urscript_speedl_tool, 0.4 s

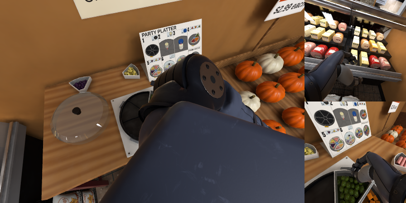R 54 616 434, -39 85 36, 65 -2 76, 0, tips 14 40 123, 23 50 124, 5 52 124, -10 43 56, -22 42 51. L -556 483 -240, -52 64 57, 74 0 68, 52, tips 15 -13 124, 24 -80 125, 6 -80 125, -10 -40 66, -22 -39 60. Base. Head -68 58. Camera 1530, 0 85 52, 100 0 0

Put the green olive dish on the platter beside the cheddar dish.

speedl(in_tool([-0.013, 0.013, 0.021, 0.19, -0.02, 0.12]), a=5) # right
rq_move(255) # right
set_thumb([0.000, 0.000, 0.000]) # right
set_index([0.001, 0.002, 0.003]) # right
set_middle([0.000, 0.000, 0.000]) # right
set_ring([0.000, 0.000, 0.000]) # right
set_little([0.000, 0.000, 0.000]) # right
speedl(in_tool([0.000, 0.000, 0.000, 0.00, 0.00, 0.00]), a=5) # left
rq_move(117) # left
set_thumb([0.000, 0.000, 0.000]) # left
set_index([0.000, 0.000, 0.000]) # left
set_middle([0.000, 0.000, 0.000]) # left
set_ring([0.000, 0.000, 0.000]) # left
set_little([0.000, 0.000, 0.000]) # left
set_base([0.000, 0.000, 0.000])
set_head([0.00, 0.00])
